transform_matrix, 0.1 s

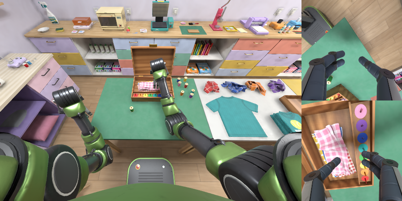R 683 -43 932, 0 0 -100, -100 6 0, 50, tips 0 -36 145, 12 32 147, -12 32 146. L 414 402 962, 0 0 -100, 67 74 0, 33, tips 0 26 145, 12 -25 146, -12 -24 146. Base. Head 0 55. Camera 106 1 1533, 57 0 -82, 0 -100 0
right matrix: -0.058 -0.998 -0.002 0.683 -0.998 0.058 -0.001 -0.043 0.001 0.002 -1.000 0.932; gripper: 0.050; thumb: 0.000 -0.036 0.145; index: 0.012 0.032 0.147; middle: -0.012 0.032 0.146
left matrix: -0.742 0.670 0.000 0.414 0.670 0.742 0.000 0.402 0.000 0.000 -1.000 0.962; gripper: 0.033; thumb: 0.000 0.026 0.145; index: 0.012 -0.025 0.146; middle: -0.012 -0.024 0.146
base: 0.000 0.000 0.000
head: -0.002 0.961

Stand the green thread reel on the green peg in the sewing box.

right matrix: -0.064 -0.998 -0.004 0.652 -0.998 0.064 -0.002 -0.010 0.002 0.004 -1.000 0.931; gripper: 0.039; thumb: 0.000 -0.032 0.146; index: 0.012 0.030 0.147; middle: -0.012 0.030 0.146
left matrix: -0.742 0.670 0.001 0.414 0.670 0.742 0.000 0.403 -0.001 0.000 -1.000 0.962
head: -0.002 0.960
